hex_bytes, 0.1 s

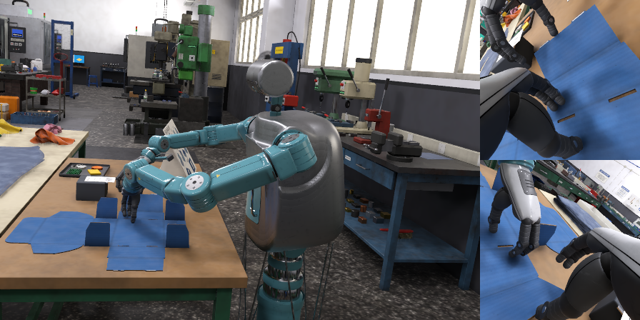R -371 501 1699, -6 97 -25, -71 -22 -67, 69, tips 12 3 124, 21 87 126, 4 88 125. L -343 560 1570, -1 100 1, 47 1 -88, 55, tips 15 -12 124, 21 -81 125, 4 -81 125. Base. Camera 577, 2 20 98, 100 -9 0

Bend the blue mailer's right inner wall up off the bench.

8448357E680080080070C800800800800800800800800800800800800800800800969800800800800800800800800800800800800
